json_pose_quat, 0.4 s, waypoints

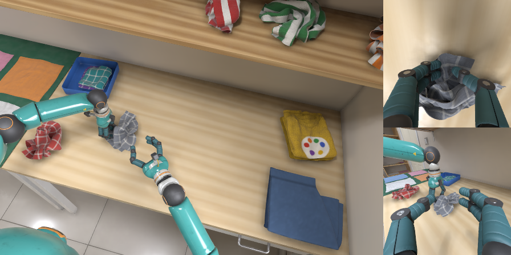R 531 -157 968, 67 72 -14, 73 -68 0, 46, tips 0 -32 145, 12 31 147, -12 31 147. L 642 52 797, 1 0 -100, 100 3 1, 20, tips 0 18 145, 12 -19 146, -12 -19 146. Base. Camera 111 -402 1842, 53 8 -84, 25 -97 6
{"right": {"position": [0.531, -0.157, 0.968], "rotation": [0.263, -0.693, -0.300, -0.601], "gripper": 0.046, "thumb": [0.000, -0.032, 0.145], "index": [0.012, 0.031, 0.147], "middle": [-0.012, 0.031, 0.147]}, "left": {"position": [0.642, 0.052, 0.797], "rotation": [0.001, 0.696, 0.718, 0.003], "gripper": 0.020, "thumb": [0.000, 0.018, 0.145], "index": [0.012, -0.019, 0.146], "middle": [-0.012, -0.019, 0.146]}, "base": [0.000, 0.000, 0.000]}

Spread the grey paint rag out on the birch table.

{"right": {"position": [0.532, -0.157, 0.968], "thumb": [0.000, -0.030, 0.145], "index": [0.012, 0.030, 0.147]}, "left": {"position": [0.642, 0.052, 0.793], "rotation": [-0.001, 0.693, 0.721, 0.001], "gripper": 0.000, "thumb": [0.000, 0.006, 0.141], "index": [0.012, -0.010, 0.144], "middle": [-0.012, -0.010, 0.144]}, "base": [0.001, 0.000, 0.000]}
